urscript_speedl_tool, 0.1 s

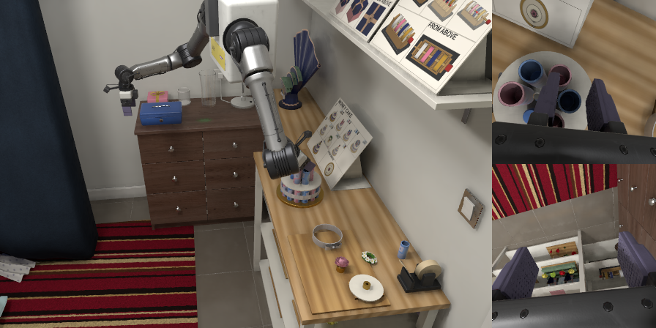R -562 856 1817, 0 100 0, -6 0 100, 94. L 264 922 1427, 68 67 29, 39 0 -92, 34. Base. Camera 1098, 0 54 84, 100 0 0

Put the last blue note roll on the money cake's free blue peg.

speedl(in_tool([0.000, 0.000, 0.000, 0.00, 0.00, 0.00]), a=5) # right
rq_move(0) # right
speedl(in_tool([0.145, 0.130, -0.068, -0.20, 0.02, 0.14]), a=5) # left
rq_move(163) # left
set_base([0.000, 0.000, 0.00])
